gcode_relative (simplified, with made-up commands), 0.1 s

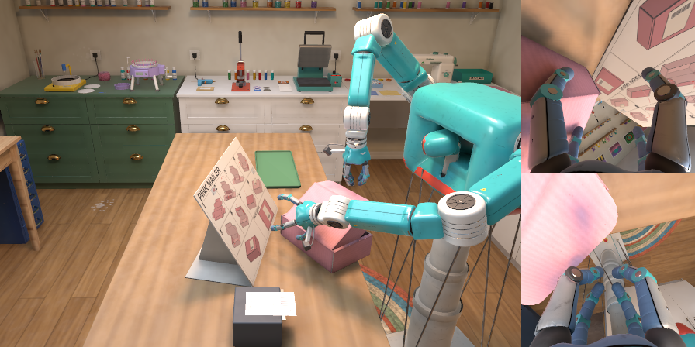R 353 -81 168, -12 -4 -99, -93 -35 13, 21, tips 0 -17 123, 17 0 123, 0 17 123, -17 0 123. L 595 -11 107, 33 -80 -50, 88 45 -14, 119, tips 0 66 123, 66 0 123, 0 -67 123, -66 0 123. Base. Camera 965 1015 773, -24 -87 -43, -97 26 1

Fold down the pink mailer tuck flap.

T1 G91 G1 X0.0 Y0.0 Z0.0 A0.0 B0.0 C0.0 S21.3
T2 G91 G1 X0.0 Y0.0 Z0.0 A0.0 B0.0 C0.0 S119.9
